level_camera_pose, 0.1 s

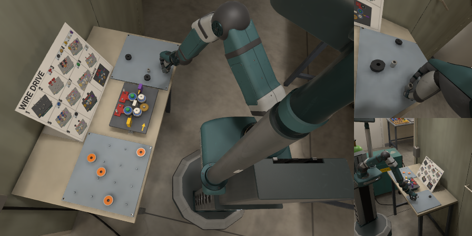R -18 945 684, -9 100 -5, -46 0 89, 14, tips 15 27 124, 15 68 125, 7 43 74. Base. Camera 1827, 4 92 39, 100 -5 0
R495736421491600495454500589014t500500500i500500500m500500500 B500500500

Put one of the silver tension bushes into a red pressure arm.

R495736421491600496454500589007t500505500i500496500
